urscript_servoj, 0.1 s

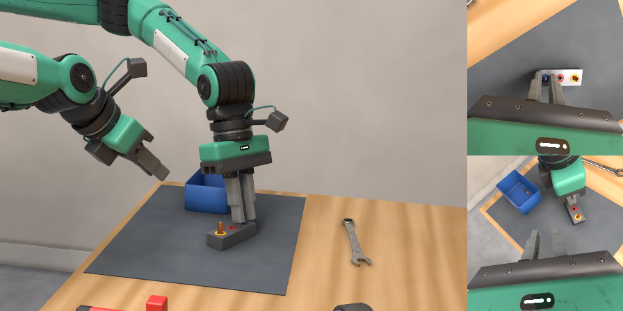R joints 90 36 -106 103 -114 31 27, 651 -33 114, 42 57 -70, 80 -59 0, 22. L joints 86 8 -105 53 94 -60 10, 783 16 38, 21 -15 -97, -59 -81 0, 13. Torso joints 615. Camera 989 -940 424, -22 93 -28, 97 24 3
servoj([1.5639, 0.6351, -1.8514, 1.8021, -1.9896, 0.5459, 0.4658]) # right
rq_move(205) # right
servoj([1.4940, 0.1376, -1.8343, 0.9209, 1.6335, -1.0457, 0.1708]) # left
rq_move(224) # left
set_torso([0.615])

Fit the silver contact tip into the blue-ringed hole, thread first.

servoj([1.5643, 0.6357, -1.8511, 1.8036, -1.9906, 0.5466, 0.4670]) # right
servoj([1.4984, 0.1399, -1.8321, 0.9263, 1.6333, -1.0502, 0.1733]) # left
rq_move(221) # left
